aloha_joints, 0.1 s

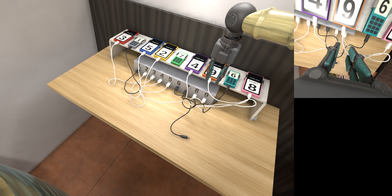R joints 125 59 53 105 106 81 -119, 711 -381 1005, -2 0 -100, -38 -92 1, 28. Torso joints 613. Camera 145 -172 1427, 68 7 -73, 16 -98 6
[2.181, 1.026, 0.924, 1.830, 1.852, 1.408, -2.072, 0.25, 0.613]

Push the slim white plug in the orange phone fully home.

[2.176, 1.008, 0.927, 1.843, 1.843, 1.384, -2.042, 0.25, 0.613]
